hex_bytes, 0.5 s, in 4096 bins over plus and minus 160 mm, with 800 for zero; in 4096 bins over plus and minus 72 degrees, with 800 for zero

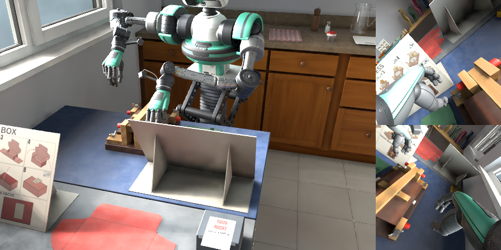R -317 576 1523, 0 100 0, -32 0 -95, 30, tips 15 24 125, 24 70 126, 6 69 125, -10 40 66, -21 39 60. L -125 648 1239, 0 100 -1, 32 1 95, 39, tips 18 -20 125, 24 -75 125, 6 -74 125, -10 -40 66, -22 -39 60. Base. Camera 1542, 0 46 89, 100 0 0

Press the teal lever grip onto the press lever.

800800800800800800AE580080080080080080080080080080080080080080080023FA489528007FC8FE85E7F0801802800800800800800800800800800800800800800800800
